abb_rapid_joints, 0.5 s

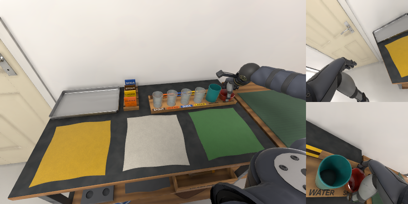R joints 71 96 -85 91 62 -51 49, 434 -668 43, -5 -3 -100, 75 -66 -2, 74, tips 16 2 125, 24 91 126, 6 91 125, -10 43 56, -22 41 51. L joints 36 68 0 118 70 -99 26, 465 396 226, 0 0 -100, -100 0 0, 96, tips 15 12 123, 21 -106 124, 4 -106 125, -13 -107 122, -28 -104 102. Torso joints 606. Base. Head -29 43. Camera 123 -40 523, 64 -35 -68, -48 -88 0
T_ROB_R: MoveAbsJ [70.9,96.1,-84.6,90.8,62.3,-51.1,48.9], vmax, fine, tool0;
T_ROB_R: g_MoveTo 73.9;
T_ROB_R: Set_thumb [16.0,2.4,124.7];
T_ROB_R: Set_index [23.7,91.3,125.5];
T_ROB_R: Set_middle [6.4,91.4,125.1];
T_ROB_R: Set_ring [-9.9,42.9,56.1];
T_ROB_R: Set_little [-22.0,41.4,50.8];
T_ROB_L: MoveAbsJ [35.8,67.7,-0.1,118.2,69.6,-99.2,26.4], vmax, fine, tool0;
T_ROB_L: g_MoveTo 96.0;
T_ROB_L: Set_thumb [15.0,12.0,123.1];
T_ROB_L: Set_index [21.1,-105.6,124.2];
T_ROB_L: Set_middle [4.0,-106.2,125.3];
T_ROB_L: Set_ring [-12.6,-106.9,121.5];
T_ROB_L: Set_little [-28.2,-104.4,102.2];
Set_torso [606.0];
Set_base [0.0,0.0,0.0];
Set_head [-28.7,43.1];

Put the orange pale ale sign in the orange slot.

T_ROB_R: g_MoveTo 85.9;
T_ROB_R: Set_thumb [15.0,-3.8,124.7];
T_ROB_R: Set_index [24.0,97.2,125.5];
T_ROB_R: Set_middle [6.4,97.3,125.4];
T_ROB_R: Set_ring [-9.8,40.2,63.9];
T_ROB_R: Set_little [-21.2,39.6,57.1];
Set_head [-28.6,43.1];
